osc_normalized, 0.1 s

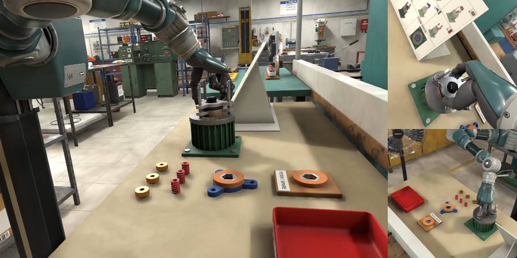R 485 -51 127, -1 0 -100, 90 43 -1, 52, tips 15 14 125, 24 79 125, 7 81 125, -9 40 59, -21 40 54. Base. Camera 484 -772 264, -6 96 -28, 100 5 -7

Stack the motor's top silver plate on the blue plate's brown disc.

[0.001, -0.001, 0.067, 0.000, 0.000, 0.000, 0.24, 0.000, 0.000, 0.000, 0.000, 0.000, 0.000, 0.000, 0.000, 0.000, 0.000, 0.000, 0.000, -0.002, 0.005, -0.008, 0.000, 0.000, 0.000]
